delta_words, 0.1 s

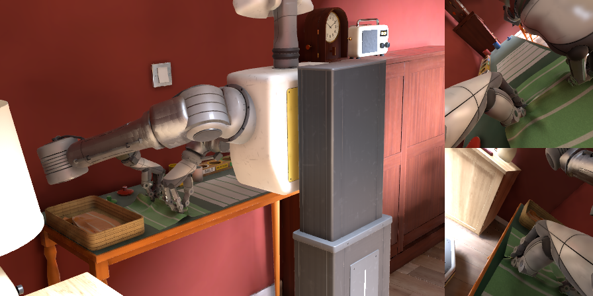R -156 567 1525, -1 100 -1, -79 -1 -62, 0, tips 17 38 134, 24 50 134, 8 51 135, -12 51 132. L -247 566 1647, 1 100 1, -77 1 -64, 0, tips 17 -42 133, 26 -52 135, 8 -50 135, -12 -51 131. Base. Camera 596, -1 24 97, 100 4 0

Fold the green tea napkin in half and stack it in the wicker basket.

R up 9t504534484i495482491m497490494r500500500 L left 1 up 9 tipaway 0t504467484i493521489m497510495r500500500 B500500500
